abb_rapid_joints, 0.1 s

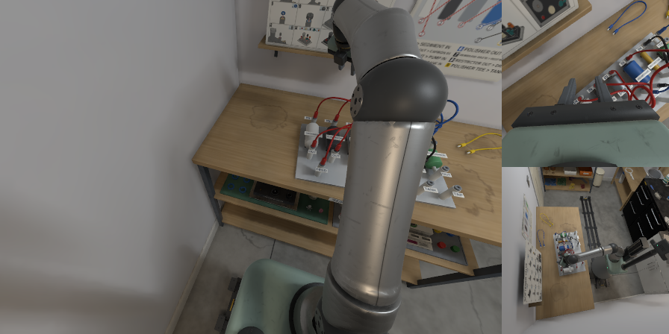R joints -18 33 -8 63 -21 59 49, 736 74 1086, 49 -28 -82, -50 -87 -1, 36. Torso joints 419. Base. Camera 2 173 1422, 56 19 -80, 32 -95 0
MoveAbsJ [-17.6,33.2,-8.1,62.6,-20.6,59.1,48.6], vmax, fine, tool0;
g_MoveTo 36.3;
Set_torso [419.4];
Set_base [0.0,0.0,0.0];

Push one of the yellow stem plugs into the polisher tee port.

Set_base [0.0,-1.6,0.0];
